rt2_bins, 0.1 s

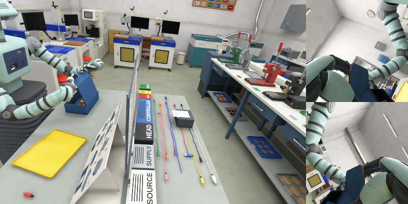R 486 -78 1062, 11 82 -57, -26 57 78, 77, tips 12 -6 105, 18 83 106, 3 84 105. L 496 63 1063, -1 -83 -56, 34 53 -78, 75, tips 13 5 104, 17 -81 106, 3 -84 105. Base. Camera 921 -1039 1538, 7 86 -51, 99 -2 11

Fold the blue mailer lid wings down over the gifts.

0 128 128 128 127 128 128 61 128 128 128 128 128 128 128 128 128 128 128 128 128 128 128 62 127 128 128 128 127 127 128 128 128 128 128 128
